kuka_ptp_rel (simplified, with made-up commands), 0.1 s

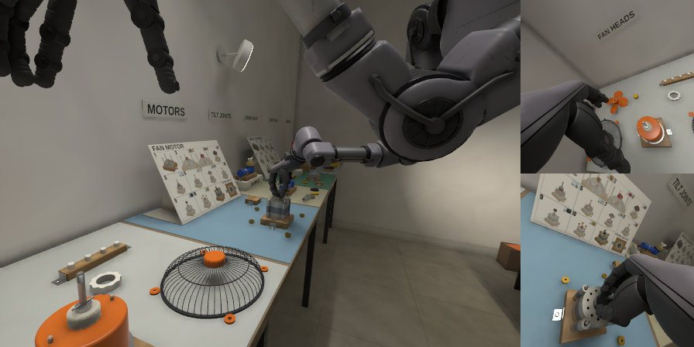R joints -20 27 112 -9 -74 69, 352 -466 117, 1 0 -100, 59 -81 0, 22, tips 15 28 124, 22 64 125, 5 66 124, -12 43 56, -28 40 51. L joints 40 -20 98 -20 -101 -3, 602 157 394, 0 0 -100, -100 0 0, 96, tips 15 12 123, 26 -105 124, 5 -106 125, -16 -106 122, -40 -102 103. Torso joints 605. Base. Camera 468 399 360, -5 -98 -20, -100 4 5

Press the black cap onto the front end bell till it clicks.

R: PTP_REL {A1 0.03, A2 -0.06, A3 -0.30, A4 -0.06, A5 0.28, A6 0.02}
R: GRIP(7.4)
